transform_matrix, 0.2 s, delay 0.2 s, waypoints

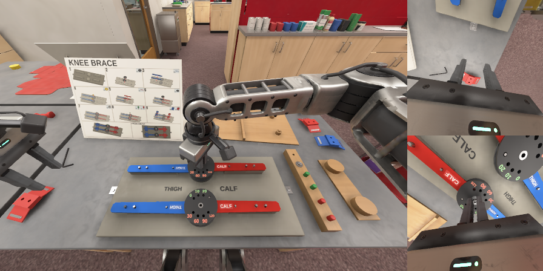R 342 8 70, 0 0 -100, -84 54 -1, 9. L 260 350 151, 0 0 -100, -100 -1 0, 40. Base. Head 0 47. Camera 120 0 429, 68 0 -73, 0 -100 0
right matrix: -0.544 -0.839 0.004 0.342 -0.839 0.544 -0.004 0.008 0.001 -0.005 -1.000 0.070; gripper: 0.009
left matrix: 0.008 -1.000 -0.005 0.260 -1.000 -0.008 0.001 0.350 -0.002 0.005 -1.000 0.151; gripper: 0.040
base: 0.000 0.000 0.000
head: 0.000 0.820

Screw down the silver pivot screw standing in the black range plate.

right matrix: -0.770 -0.638 0.003 0.342 -0.638 0.770 -0.005 0.007 0.001 -0.005 -1.000 0.070; gripper: 0.000
left matrix: 0.008 -1.000 -0.005 0.260 -1.000 -0.008 0.002 0.349 -0.002 0.005 -1.000 0.151
head: -0.003 0.813
